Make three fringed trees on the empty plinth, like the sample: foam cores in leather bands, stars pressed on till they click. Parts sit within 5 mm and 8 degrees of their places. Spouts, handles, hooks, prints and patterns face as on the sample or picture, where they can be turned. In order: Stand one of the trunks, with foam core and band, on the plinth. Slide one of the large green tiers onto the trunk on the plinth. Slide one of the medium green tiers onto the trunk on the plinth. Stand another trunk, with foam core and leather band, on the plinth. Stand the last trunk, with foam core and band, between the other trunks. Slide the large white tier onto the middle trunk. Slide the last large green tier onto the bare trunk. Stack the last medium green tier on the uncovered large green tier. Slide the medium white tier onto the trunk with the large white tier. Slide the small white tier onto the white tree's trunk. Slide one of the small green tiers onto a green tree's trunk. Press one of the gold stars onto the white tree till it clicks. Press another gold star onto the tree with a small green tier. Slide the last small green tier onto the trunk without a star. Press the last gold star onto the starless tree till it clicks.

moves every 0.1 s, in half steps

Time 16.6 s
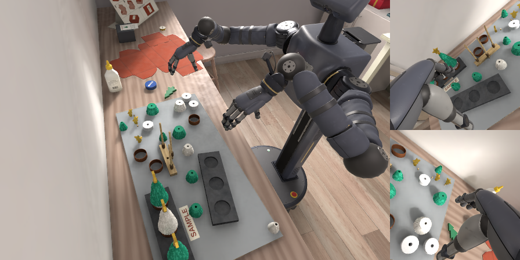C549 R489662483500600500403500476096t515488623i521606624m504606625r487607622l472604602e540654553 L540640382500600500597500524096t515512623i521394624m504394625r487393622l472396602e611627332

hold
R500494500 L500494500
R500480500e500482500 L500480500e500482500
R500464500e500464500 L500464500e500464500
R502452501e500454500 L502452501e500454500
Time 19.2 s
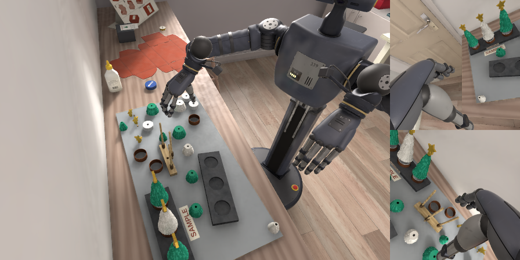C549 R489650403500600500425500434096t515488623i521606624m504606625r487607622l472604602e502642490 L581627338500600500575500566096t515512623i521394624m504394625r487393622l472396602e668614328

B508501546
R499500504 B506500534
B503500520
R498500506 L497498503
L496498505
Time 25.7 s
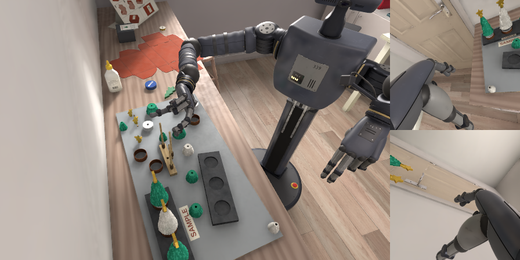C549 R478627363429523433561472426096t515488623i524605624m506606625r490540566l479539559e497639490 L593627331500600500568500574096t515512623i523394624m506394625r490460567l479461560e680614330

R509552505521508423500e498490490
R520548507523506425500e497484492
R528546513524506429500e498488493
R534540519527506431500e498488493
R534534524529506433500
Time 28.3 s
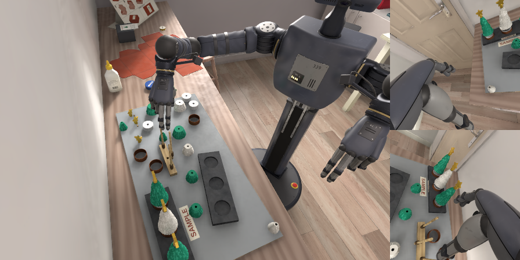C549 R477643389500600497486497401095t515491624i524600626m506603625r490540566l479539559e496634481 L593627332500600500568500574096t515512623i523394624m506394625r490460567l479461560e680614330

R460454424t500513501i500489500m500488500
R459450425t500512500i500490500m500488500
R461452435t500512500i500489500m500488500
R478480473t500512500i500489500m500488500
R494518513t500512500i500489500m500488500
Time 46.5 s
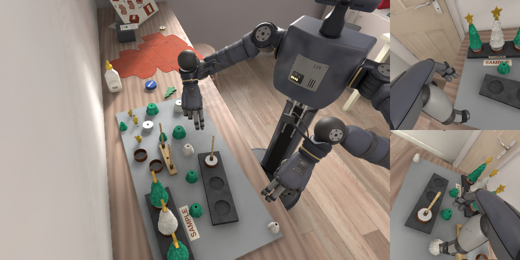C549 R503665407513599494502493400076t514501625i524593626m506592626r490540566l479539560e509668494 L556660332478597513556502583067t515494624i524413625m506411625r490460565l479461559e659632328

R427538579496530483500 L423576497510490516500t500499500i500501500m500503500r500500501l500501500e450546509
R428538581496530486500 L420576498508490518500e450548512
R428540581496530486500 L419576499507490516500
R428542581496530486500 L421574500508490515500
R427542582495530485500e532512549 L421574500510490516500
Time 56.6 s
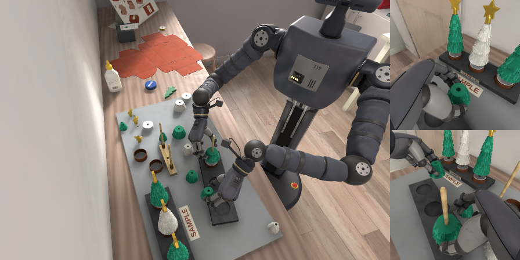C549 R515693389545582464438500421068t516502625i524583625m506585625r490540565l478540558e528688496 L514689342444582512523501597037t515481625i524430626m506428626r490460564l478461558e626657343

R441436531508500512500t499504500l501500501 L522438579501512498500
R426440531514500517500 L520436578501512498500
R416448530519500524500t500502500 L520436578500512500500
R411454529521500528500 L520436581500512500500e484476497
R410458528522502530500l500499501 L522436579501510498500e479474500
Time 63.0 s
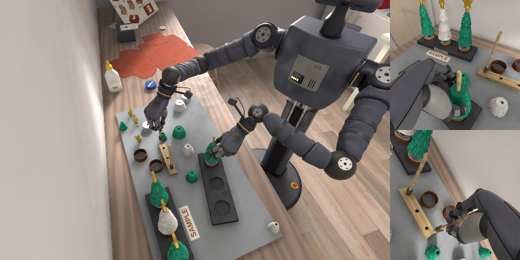C549 R463682412498600498438497421001t515536625i524551625m507552625r490540564l478540558e508665500 L520687386447582522539500592039t515482625i524429626m507427626r490460564l478461558e618661350

R452482575 L514480496t500505500i500495500m500495500
R452482577 L526460488t500506500i500490500m500492500r500500501l500500501
R455482574502500501500 L541444477500502500500t500504500r500500502
R456494573 L558448460498508499500l500500502e553470453
R456510570 L568462445498512499500e578470446
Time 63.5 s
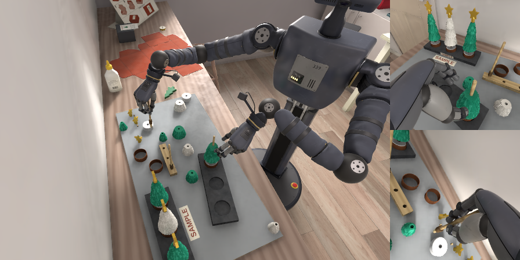C549 R449679434498600499438498421001t515536625i524551625m507552625r490540564l478540558e509657516 L531676380449582523543501590056t515489625i524418626m507418626r490460565l478461559e630655340

R462522560 L573478433498514499500t500500499e600478448
R472524545 L574490429497518497500e613480455
R485516524 L574496426497518497500l501500500e619476463
R495504509 L574496426497518497500e620468471
L574496426497518497500
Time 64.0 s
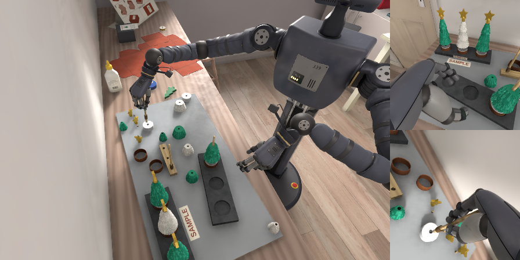C549 R444682442498600498438498421001t515536625i524551625m507552625r490540564l478540558e510657519 L548673363454584528555502584056t515489624i524418626m507418626r490460565l479461560e655650332

L574496426497518497500
L573498428497518497500
L573496428496518499500
L573496428497518497500
L571496429497518497500
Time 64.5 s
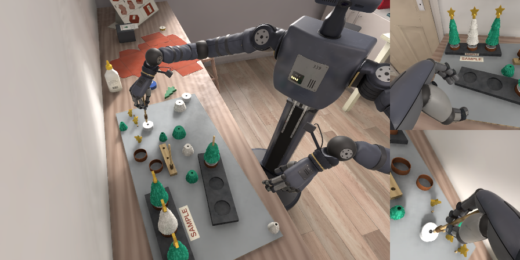C549 R444682442498600499438498421001t515536625i524551625m507552625r490540564l478540558e510657519 L568673344461586533568503573056t515489624i524418626m507418626r490460565l479461560e684641333

L561496439498514499500
L546498453498510499500
L525500474498506499500
L508500491
Le501490498
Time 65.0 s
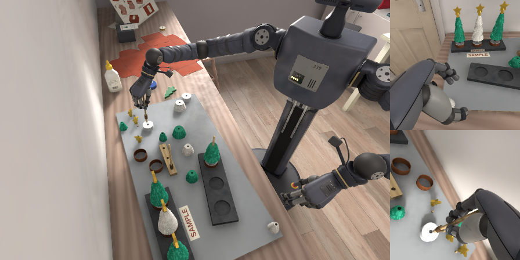C549 R444682442498600499438498421001t515536625i524551625m507552625r490540564l478540558e510657519 L579672333464586535574504567056t515489624i524418626m507418626r490460565l479461560e695636336

hold
hold
hold
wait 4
R500508500497500497500
R500518500495500493500
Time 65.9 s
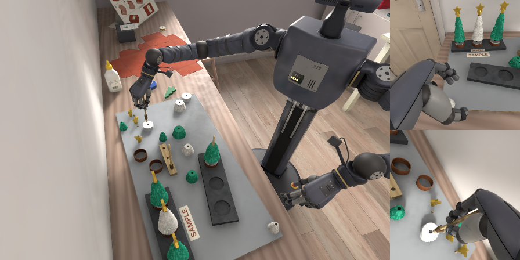C549 R444683442498600498438497421001t515536625i524551625m507552625r490540564l478540558e510657519 L578672334464587535574504567056t515489624i524418626m507418626r490460565l479461560e695635336

R500522500
R500522500
R500526500
R500530500
R502536501
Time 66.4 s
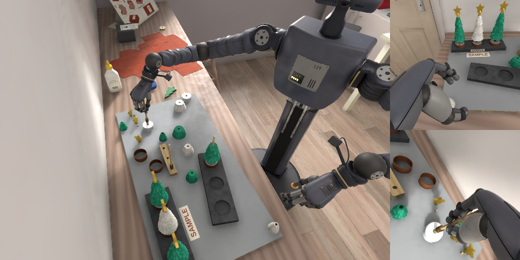C549 R444688442500600496438497421000t515536624i524550625m507552624r490540564l478540558e511659519 L579672334464587535574504567056t515489624i524418626m507418626r490460565l479461560e695635336

R500542500
R497548500
R497548500
R500538500
Rm500500501r500501499l501500499
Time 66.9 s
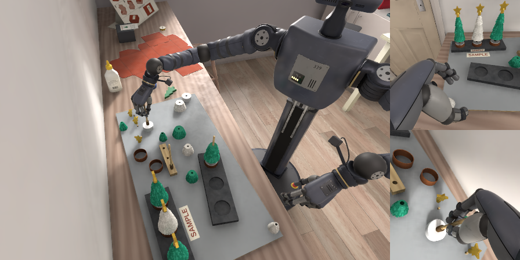C549 R444694442500600496438497422000t515535625i524550625m507551624r490540564l478540558e512662519 L579672334464587535574504567056t515489624i524418626m507418626r490460565l479461560e695635336

hold
hold
hold
hold
hold
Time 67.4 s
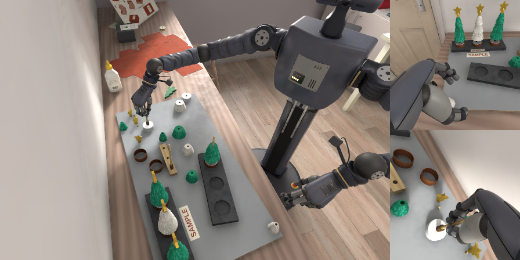C549 R444694442499600496438497422001t515535625i524550625m507552625r490541563l479540557e512662519 L579672334464587535574504567056t515489624i524418626m507418626r490460565l479461560e695635336

hold
hold
hold
hold
hold
R500500500
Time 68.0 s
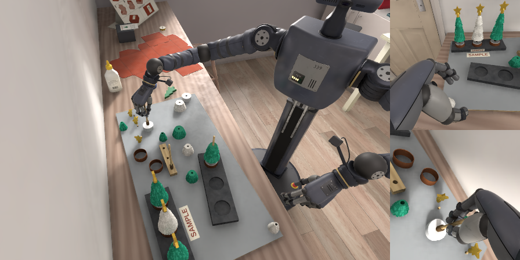C549 R444694442499600496438497421001t515535625i524550625m507552625r490541563l479540557e512662519 L579672334464587535574504567056t515489624i524418626m507418626r490460565l479461560e695635336

R500476500
R498450487
R498430475
R499426455
R498432435502500501500
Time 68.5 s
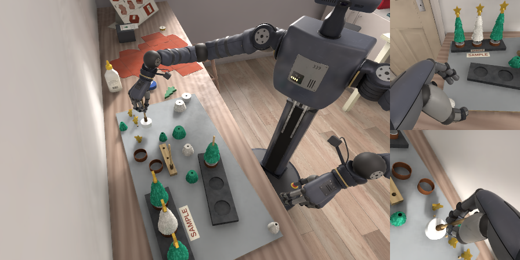C549 R444681436501600497438498421001t515536625i524550625m507553626r490541563l479540557e508658514 L579672334464587535574504567056t515489624i524418626m507418626r490460565l479461560e695635336

R495450417
R493466410502500501500
R494488405
R494506405
R496530410500500503500
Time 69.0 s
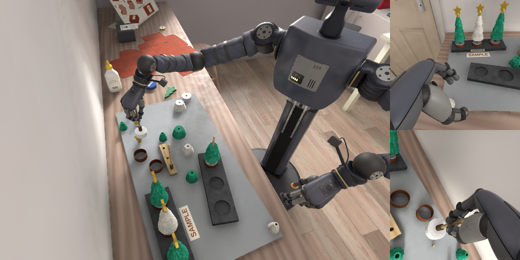C549 R442675410500600498438499421001t515536625i524550625m507553626r490541563l479540557e502657486 L578672333464587535574504567056t515489624i524418626m507418626r490460565l479461560e695635336

R495548420
R497552436502500501500
R497542455
R500524476
R501508493
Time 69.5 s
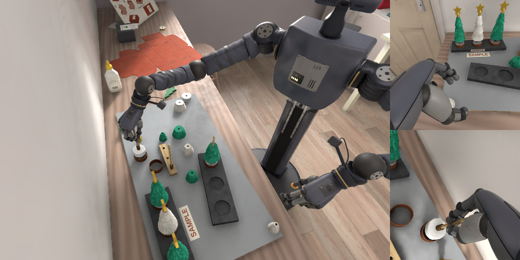C549 R441685397500600499438499421001t515536625i524550625m507553626r490541563l479540557e504659477 L578672333464587535574504567056t515489624i524418626m507418626r490460565l479461560e695635336

hold
hold
hold
hold
R500506503
R498512506
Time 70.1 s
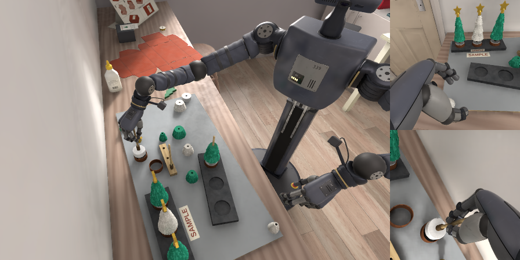C549 R441686398499600499438499421001t515536625i524550625m507553626r490541563l479540557e504659477 L578672333464587535574504567056t515489624i524418626m507418626r490460565l479461560e695635336

R499518504
R499520502
R500524500
R500526500
R500530500
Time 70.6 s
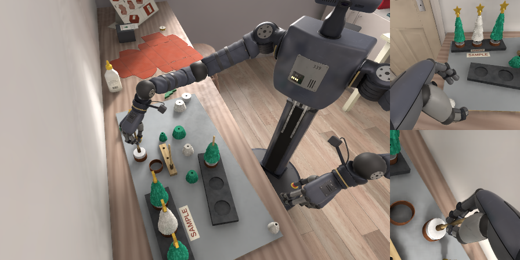C549 R441691398499600499438499421001t515536625i524550625m507553626r490541563l479540557e505661478 L579672333464587535574504567056t515489624i524418626m507418626r490460565l479461560e695635336

R500532500
R500532500
R500532500
R500534503
hold
